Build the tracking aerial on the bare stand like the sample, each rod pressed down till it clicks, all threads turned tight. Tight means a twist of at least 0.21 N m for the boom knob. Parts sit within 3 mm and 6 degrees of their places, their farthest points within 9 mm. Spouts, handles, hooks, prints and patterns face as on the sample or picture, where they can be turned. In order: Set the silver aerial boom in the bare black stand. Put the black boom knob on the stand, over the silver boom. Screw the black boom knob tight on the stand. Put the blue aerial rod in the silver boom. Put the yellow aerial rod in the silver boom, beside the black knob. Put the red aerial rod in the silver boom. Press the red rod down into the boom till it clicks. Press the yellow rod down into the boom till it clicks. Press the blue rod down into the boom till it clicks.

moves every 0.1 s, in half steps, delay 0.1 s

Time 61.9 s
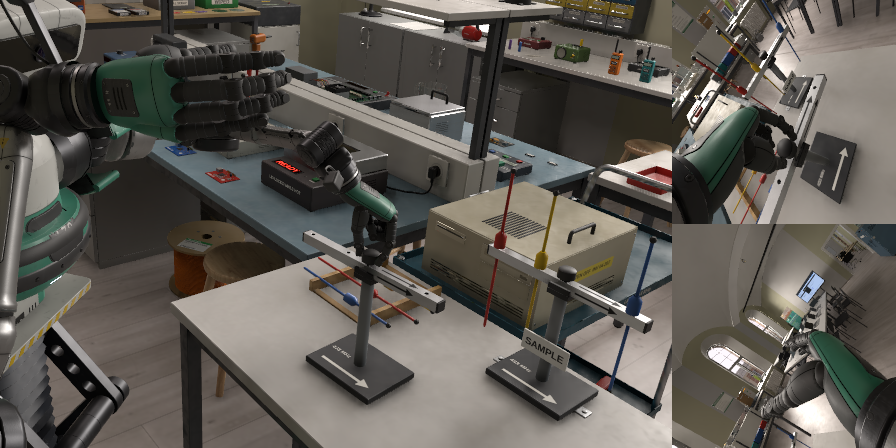C525 R478531415587484548546490412096t515488623i521606624m504606625r487607622l472604602e417617375 L522637529500600500400500494008t497470624i533439625m507456569r490458562l479460556e443605592

Lt510508500i490491500
Lt517508500i484492500
Lt516505500i485495500
Lt510498499i492503499
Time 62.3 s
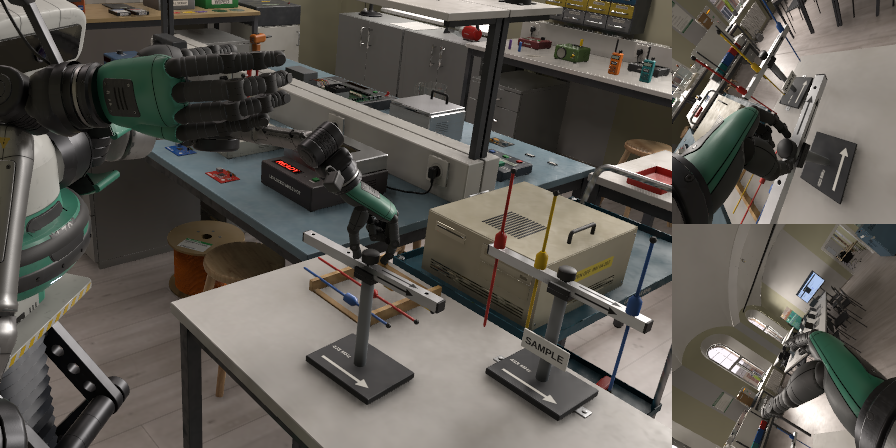C525 R478531415587484547546490412096t515488623i521606624m504606625r487607622l472604602e417617375 L522637529500600500400500494021t513479625i518430625m507456569r490458562l479460556e443605592

Lt504489498i498512498
Lt501482496i502518496
Lt497484496i502517496
Lt497484496i503517495
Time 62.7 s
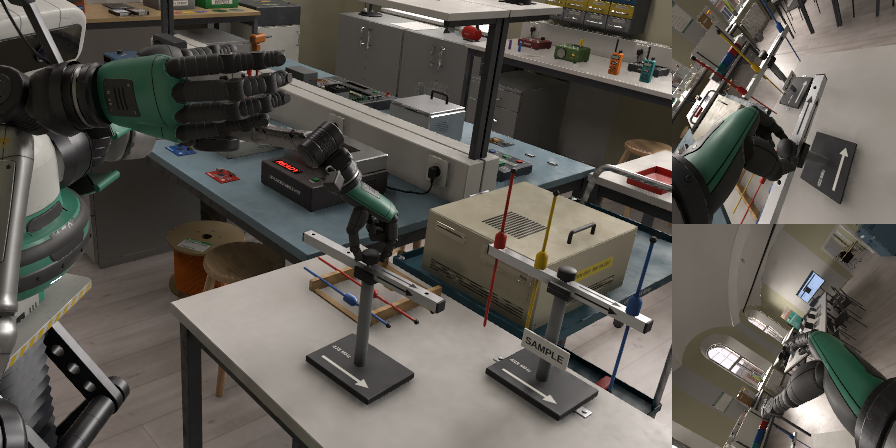C525 R478531415587484547546490412096t515488623i521606624m504606625r487607622l472604602e417617375 L522637529500600500400500494015t516475624i515434625m507456569r490458562l479460556e443605592

Lt497484496i504517495
Lt497483496i505517495
Lt497481496i505518494
Lt497480496
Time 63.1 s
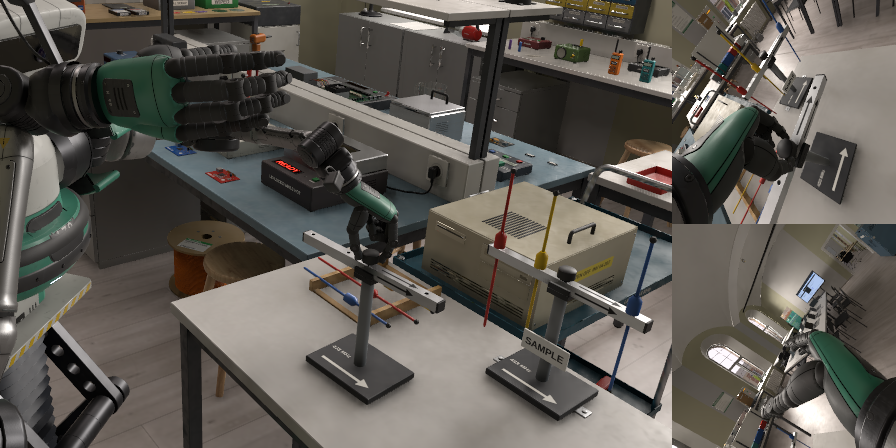C525 R478531415587484547546490412096t515488623i521606624m504606625r487607622l472604602e417617375 L522637529500600500400500494014t510474624i521435625m507456569r490458562l479460556e443605592

Lt499479496i502518494
Lt501479497i500518495
Lt503479497i498518495
Lt497496500i503502500
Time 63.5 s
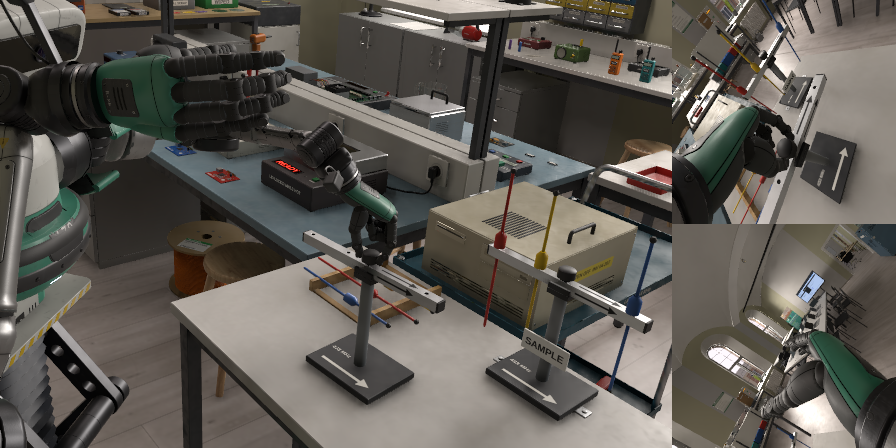C525 R478531415587484547546490412096t515488623i521606624m504606625r487607622l472604602e417617375 L522637528500600500400500494006t501470624i529441625m507456569r490458562l479460556e443605592

Lt496500500i504499500
Lt496501500i504497500
Lt500503500i501496500
Lt507507500i493492500
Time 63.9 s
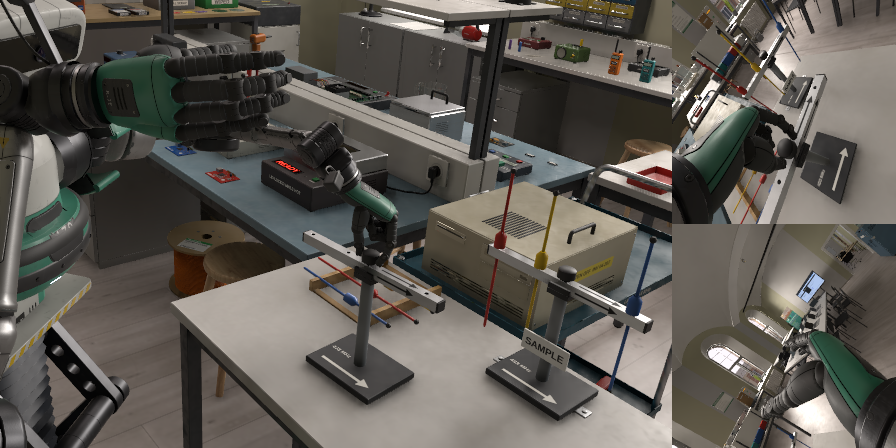C525 R478531415587484548546490412096t515488623i521606624m504606625r487607622l472604602e417617375 L522637529500600500400500494009t497471624i533438625m507456569r490458562l479460556e443605592

Lt515509500i486492500
Lt517507500i483494500
Lt513501499i489500499
L500500500t506492498i496508498
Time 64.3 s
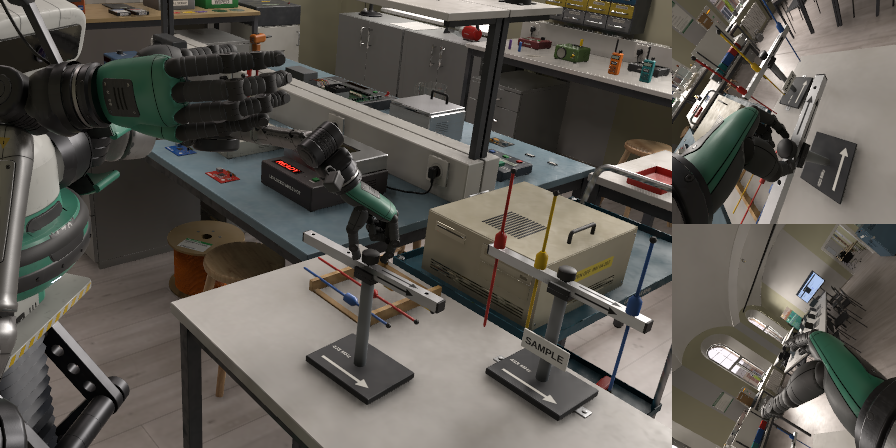C525 R478531415587484547546490412096t515488623i521606624m504606625r487607622l472604602e417617375 L522637529500600500400500494020t515479624i516430625m507456569r490458562l479460556e443605592

Lt502484497i501516497
Lt501483496i503517496
Lt497484497i503517496
Lt496484496
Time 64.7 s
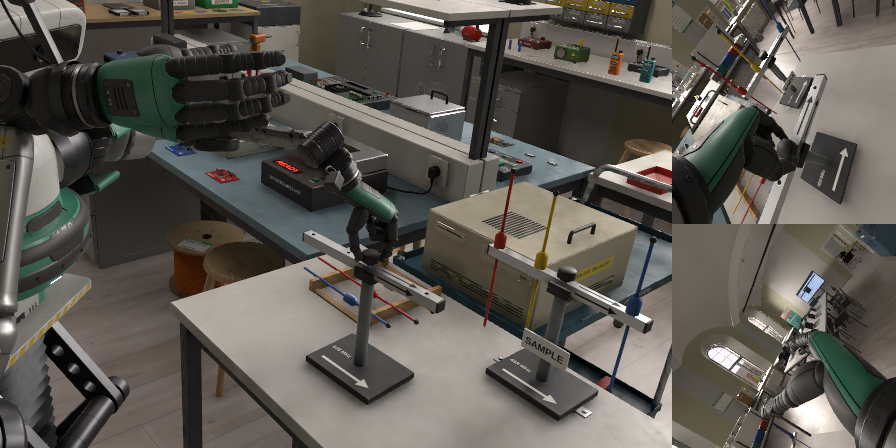C525 R478531415587484547546490412096t515488623i521606624m504606625r487607622l472604602e417617375 L522637529500600500400500494015t516475624i516434625m507456569r490458562l479460556e443605592

Lt496483496i504517495
Lt496482496
Lt497481496i504518494
Lt498480496i503518494
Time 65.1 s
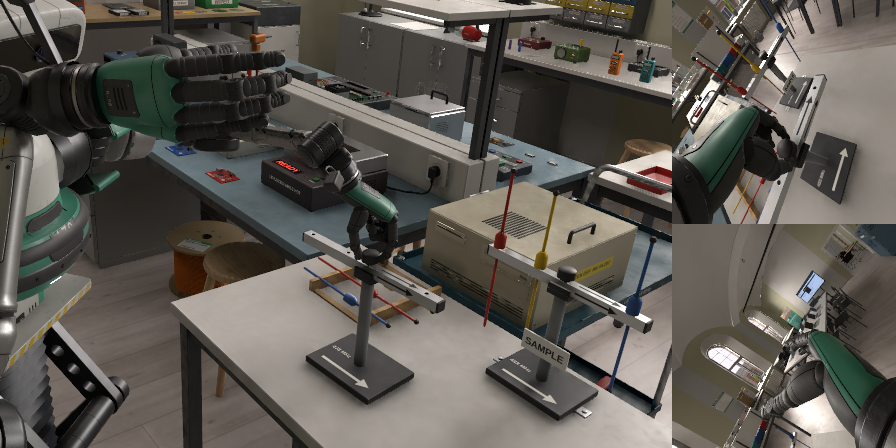C525 R478531415587484547546490412096t515488623i521606624m504606625r487607622l472604602e417617375 L522637528500600500400500494013t509474624i521435625m507456569r490458562l479460556e443605592

Lt500479497i502519495
Lt502479497
Li497517495
Lt496498500i504501500
